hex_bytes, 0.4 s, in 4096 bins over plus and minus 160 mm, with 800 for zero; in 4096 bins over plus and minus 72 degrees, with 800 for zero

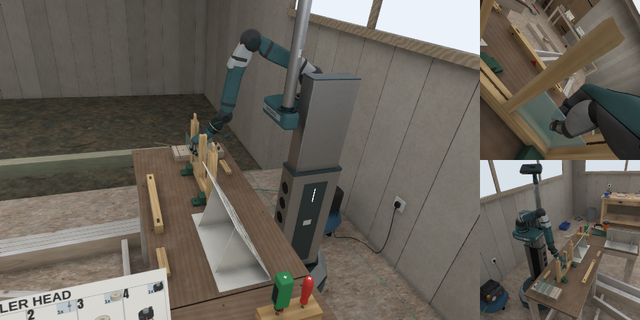R -138 787 1432, -10 99 14, -92 -3 -39, 0, tips 15 39 124, 21 53 126, 4 53 125. Base. Camera 929, 4 49 87, 100 -9 0

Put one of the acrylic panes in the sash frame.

7D28016F9800800800F5C7FF77D81C8058618137FD84F810800800800
